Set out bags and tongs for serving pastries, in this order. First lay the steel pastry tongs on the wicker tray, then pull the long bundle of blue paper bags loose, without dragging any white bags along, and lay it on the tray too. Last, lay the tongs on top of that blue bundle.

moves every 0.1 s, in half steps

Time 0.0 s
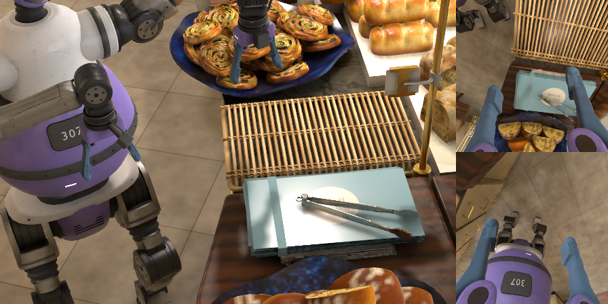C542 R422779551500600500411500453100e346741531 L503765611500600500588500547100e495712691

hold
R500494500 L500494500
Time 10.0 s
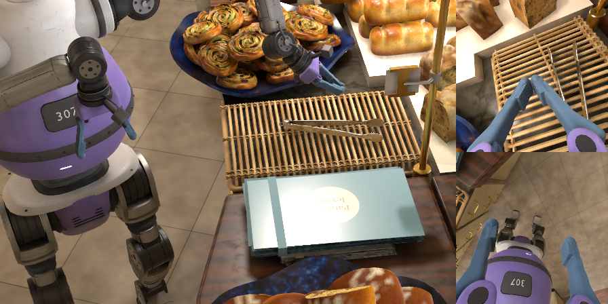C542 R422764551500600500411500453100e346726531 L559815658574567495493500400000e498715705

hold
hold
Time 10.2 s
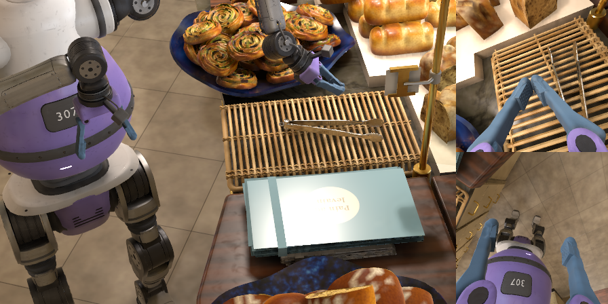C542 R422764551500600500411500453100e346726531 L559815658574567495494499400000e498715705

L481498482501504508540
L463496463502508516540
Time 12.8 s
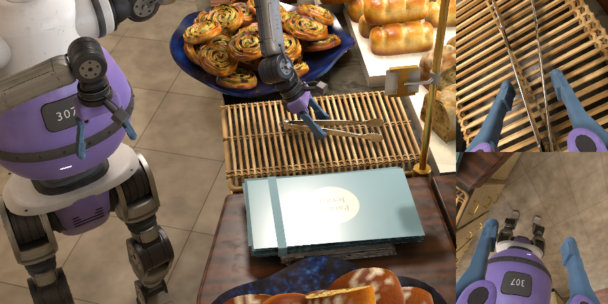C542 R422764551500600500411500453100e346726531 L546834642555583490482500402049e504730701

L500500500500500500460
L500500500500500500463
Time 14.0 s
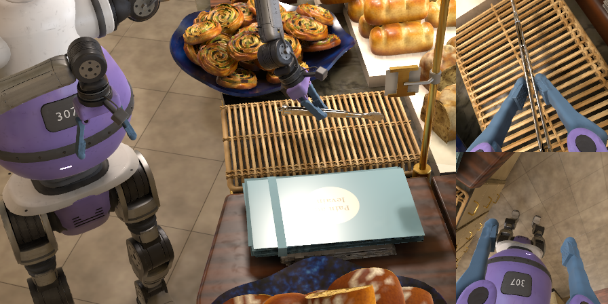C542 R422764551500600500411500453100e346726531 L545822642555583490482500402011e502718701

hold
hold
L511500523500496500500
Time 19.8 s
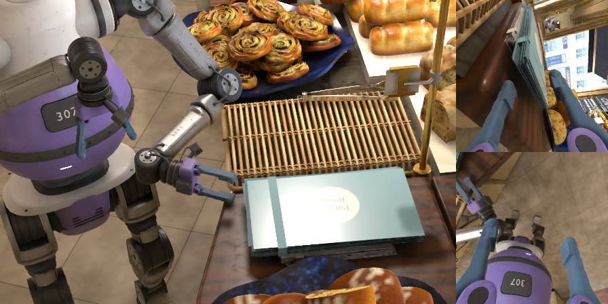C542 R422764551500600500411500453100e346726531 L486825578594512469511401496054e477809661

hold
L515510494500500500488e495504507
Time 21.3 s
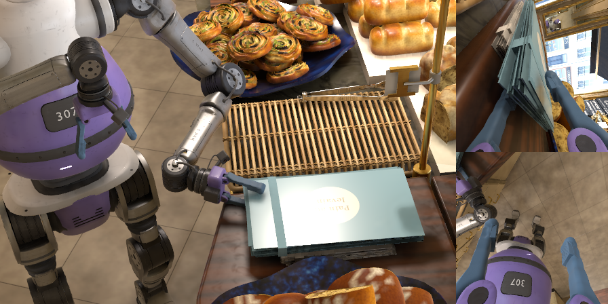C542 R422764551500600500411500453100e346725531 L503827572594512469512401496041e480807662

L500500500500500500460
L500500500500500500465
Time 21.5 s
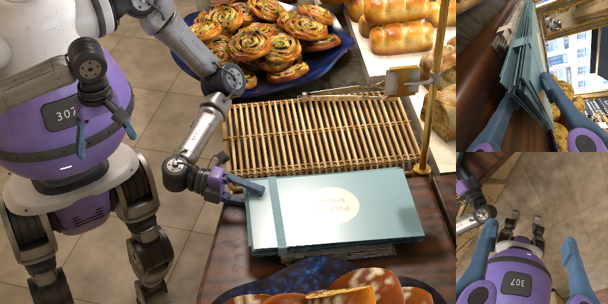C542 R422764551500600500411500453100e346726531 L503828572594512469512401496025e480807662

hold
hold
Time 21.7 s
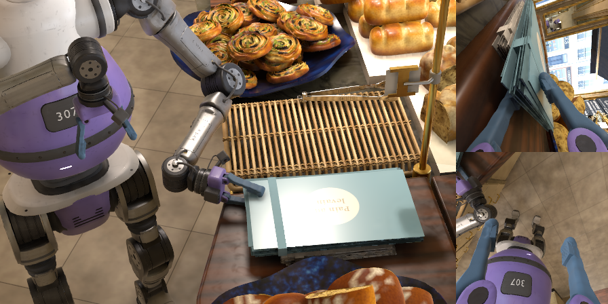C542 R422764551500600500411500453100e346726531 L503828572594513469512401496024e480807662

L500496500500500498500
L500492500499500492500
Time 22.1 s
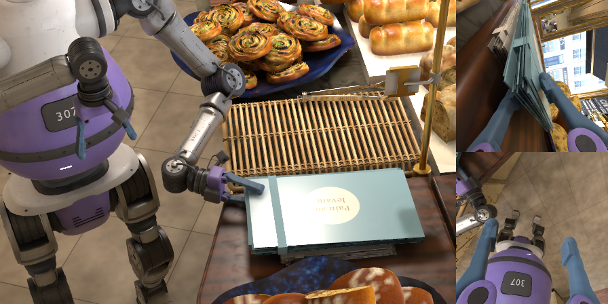C542 R422764551500600500411500453100e346725531 L503826572595507469507400498024e480807662

L500478500496500482500
L500468500495500478500
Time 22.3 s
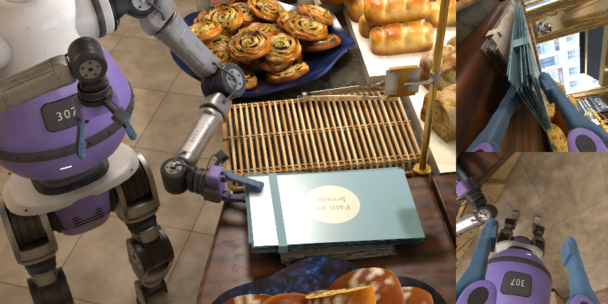C542 R422764551500600500411500453100e346725531 L502823572595501469501400499024e480807662

L500458500493500477500
L500460500493500479500
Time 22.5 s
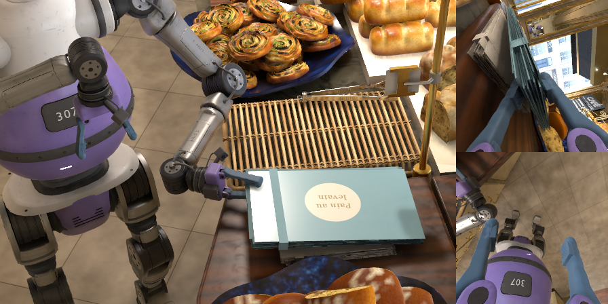C542 R422764551500600500411500453100e346725531 L503819572595494470494400502024e481807661

L500468500493500481500
L500478500
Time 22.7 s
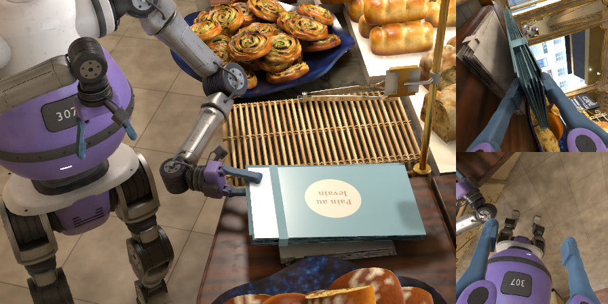C542 R422764551500600500411500453100e346725531 L503816572595489470490401503024e481806661

L500490500497500490500
hold
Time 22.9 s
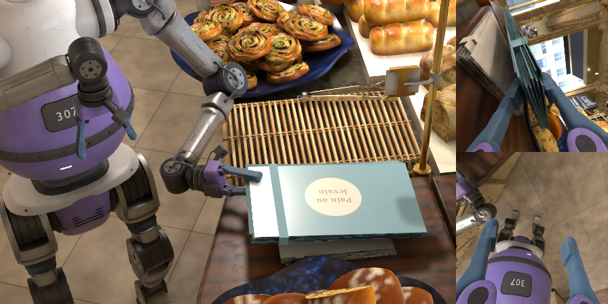C542 R422764551500600500411500453100e346725531 L503816572595489470489401503024e481806661

hold
L500492528497502492500
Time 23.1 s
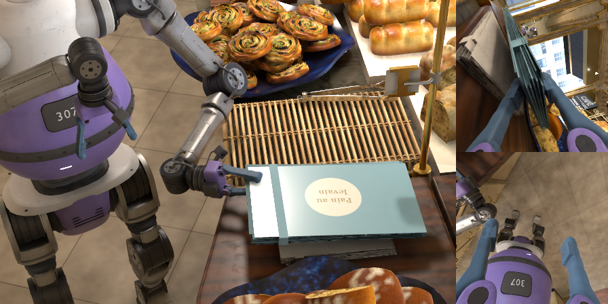C542 R422764551500600500411500453100e346725531 L502816572594489469489401503024e481806661

L502490558e525482551
L503488584497502490500e531472568
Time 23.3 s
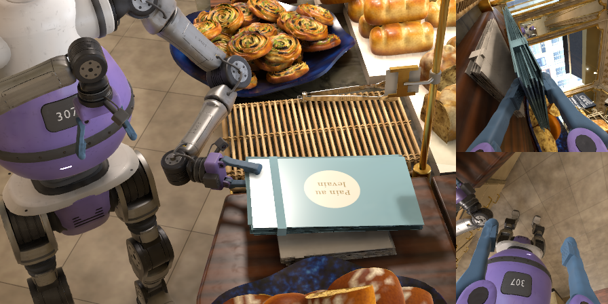C542 R422764551500600500411500453100e346726531 L503815580594488468489401504024e484804667

L503486596497504490500e529466583
L504486602497504490500e517468597
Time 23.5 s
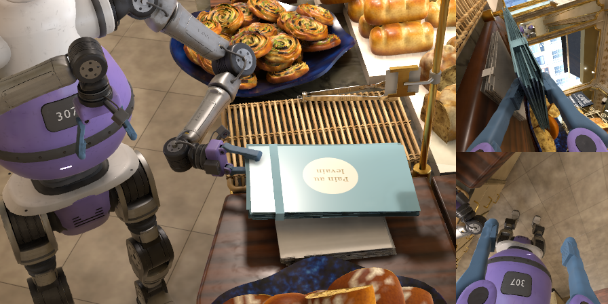C542 R422764551500600500411500453100e346725531 L503814591593487466488401504024e487800676

L504486602497504490500e515462593
L504486602e512456589
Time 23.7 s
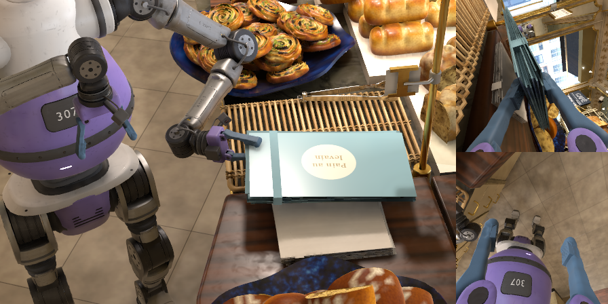C542 R422764551500600500411500453100e346726531 L503813600592487464487401504024e489796687

L504486602497502492500e510448587
L504486604497504490500e514436575
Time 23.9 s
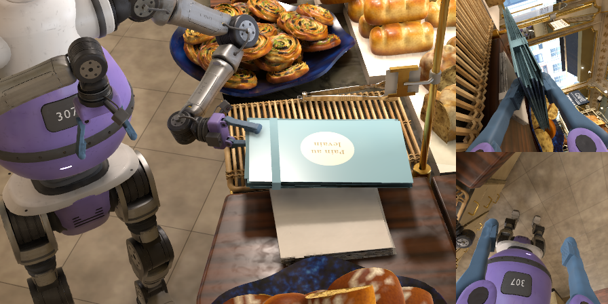C542 R422764551500600500411500453100e346726531 L504812614592486462487401505024e490790697

L504486602497504490500e515430567
L507492598e504438562
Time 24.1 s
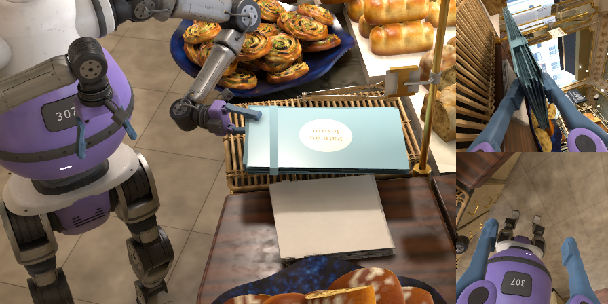C542 R422764551500600500411500453100e346726531 L504811626591485460486401505024e492781704

L511500593497496496500e495448555
L517516580498490500500e488468546
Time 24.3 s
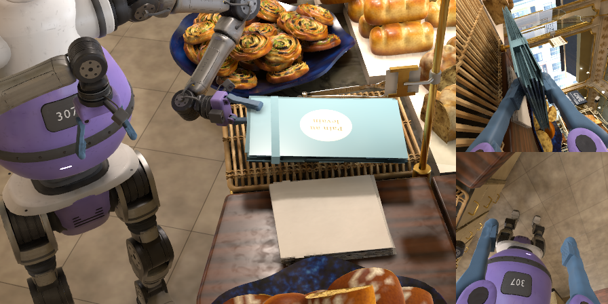C542 R422764551500600500411500453100e346725531 L505812635592487462488401505024e492775710

L521532564501486504500e480490535
L518536544503486508500e485500522
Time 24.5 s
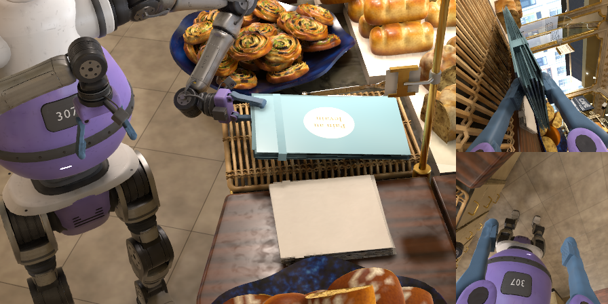C542 R422764551500600500411500453100e346725531 L508816642594492467493400502024e490773714

L514530528503488510500e493500511
L508520513503494508500e501496506
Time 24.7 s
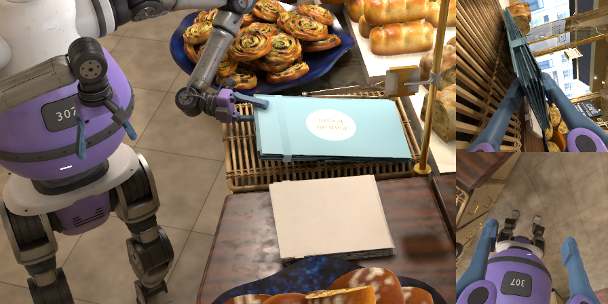C542 R422764551500600500411500453100e346726531 L509819644595497470497400501024e490772715

L503516506503498510500e504492501
L500516502506498515500e508488499
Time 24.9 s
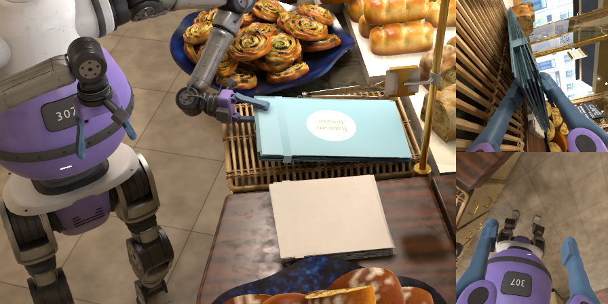C542 R422764551500600500411500453100e346725531 L509820644595501470501400500024e490772715

L500512500506498515500e512484498
L498508498e508490499
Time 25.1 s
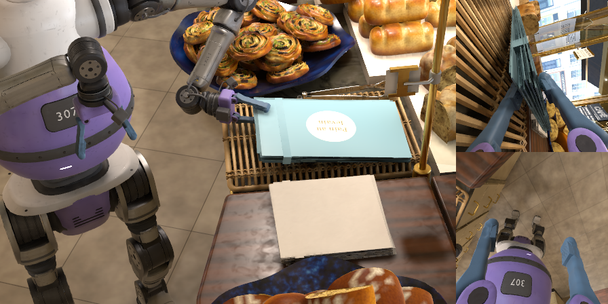C542 R422764551500600500411500453100e346726531 L509822644595506471506400499023e491771715

L498502498503500504500e504494501
Le503492504
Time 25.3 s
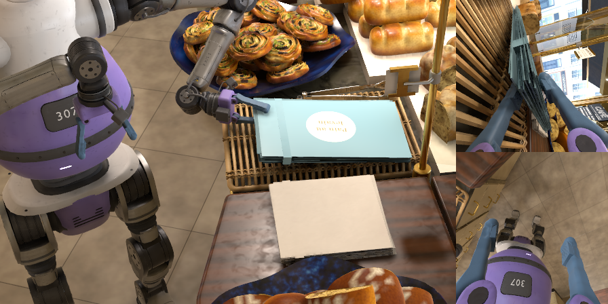C542 R422764551500600500411500453100e346725531 L509822644595506471506400498023e491771715

hold
L500502500503500506540
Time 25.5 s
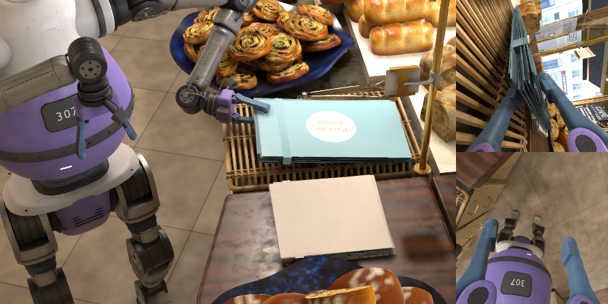C542 R422764551500600500411500453100e346726531 L509822644595507471507400498023e491770715

L500502500503500506540
L500500500500500502540
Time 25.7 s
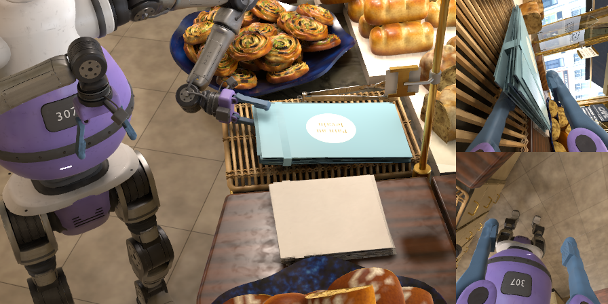C542 R422764551500600500411500453100e346725531 L509822644595509471509400497059e491770714

L500498500500500500534
hold
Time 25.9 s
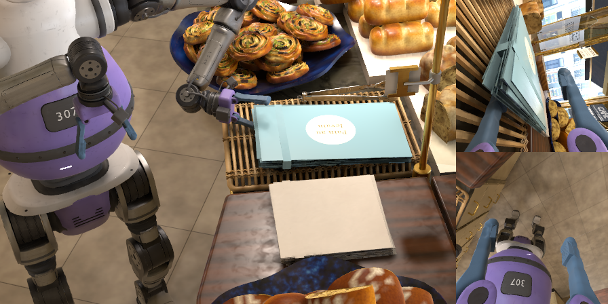C542 R422764551500600500411500453100e346726531 L509822644595509471508400497080e491770714

hold
L500500500502500502500
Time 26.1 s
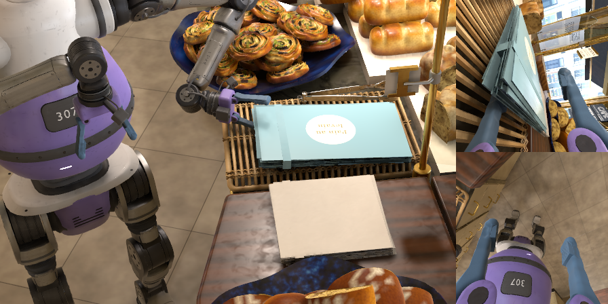C542 R422764551500600500411500453100e346726531 L509822644595509471508400497080e492770714

L499500496506506503500
L497500492513514504500
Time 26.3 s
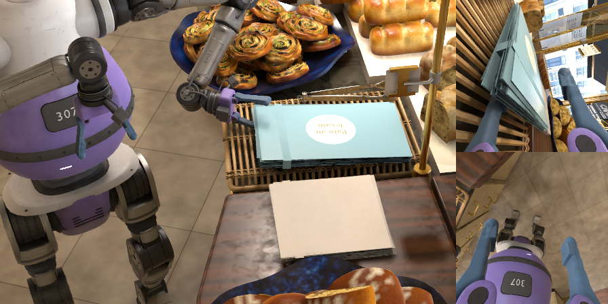C542 R422764551500600500411500453100e346726531 L509822644594511468510401494080e492768714

L495500491511522507500
L495502491504528512500
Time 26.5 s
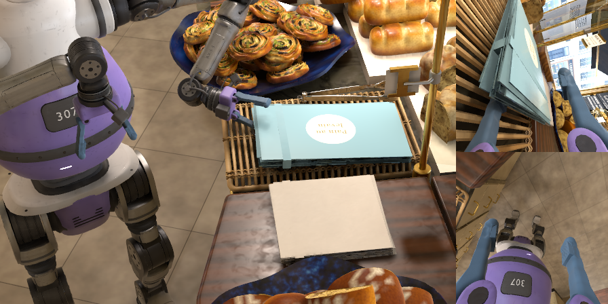C542 R422764551500600500411500453100e346726531 L508823643590515460512401489080e495763713

L495502493498528518500
L495502495497524525500
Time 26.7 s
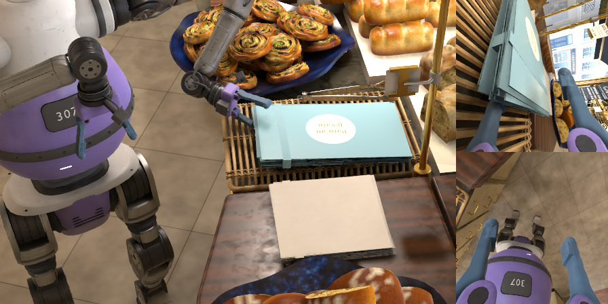C542 R422764551500600500411500453100e346726531 L508823642584522450518402489080e499755710

L496502497498516529500
L498502498496510533500
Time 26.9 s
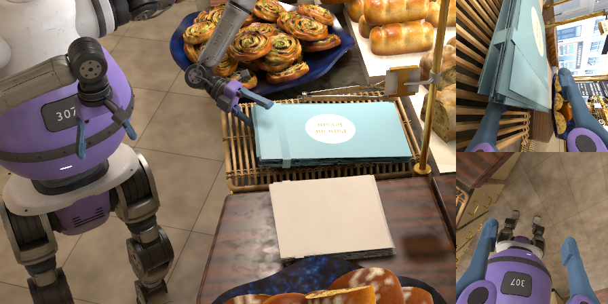C542 R422764551500600500411500453100e346726531 L507823641578530445529405489080e503747705

L496504499497506535500
L492504499497504537500
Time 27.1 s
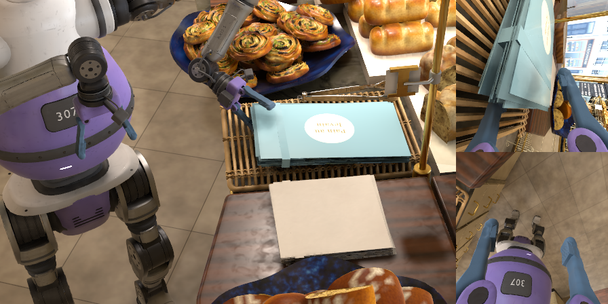C542 R422764551500600500411500453100e346725531 L507824641572540443542410489080e506738699

L482504498499502536500
L471504498498500533500
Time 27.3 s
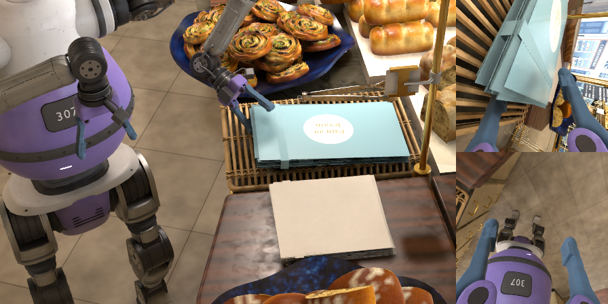C542 R422764551500600500411500453100e346725531 L505824641565549442553416490080e508732693

L469504498498500527500
L476502499499500520500
